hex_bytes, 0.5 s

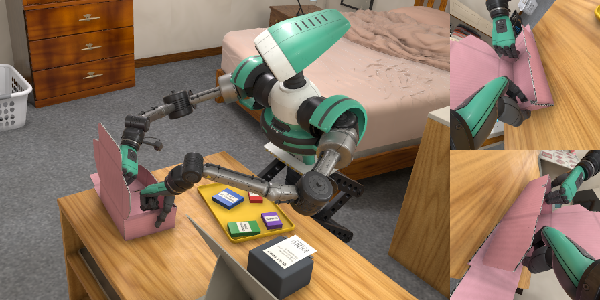R -276 882 1281, -56 78 -29, 44 -2 -90, 0, tips 7 38 123, 18 47 121, 7 46 63, -10 44 55, -22 41 51. L -132 862 1119, -16 96 -24, 74 -5 -67, 2, tips 10 -31 124, 18 -47 121, 6 -49 65, -10 -43 56, -22 -41 51. Base. Camera 1717, 3 49 87, 100 -7 0

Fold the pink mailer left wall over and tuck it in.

800800800800800800FFF80080080080080080080080080080080080080080080081B80C84DA138DD77DFFF81F7F58017EE7C78277FE7D882E800800800800800800801802803
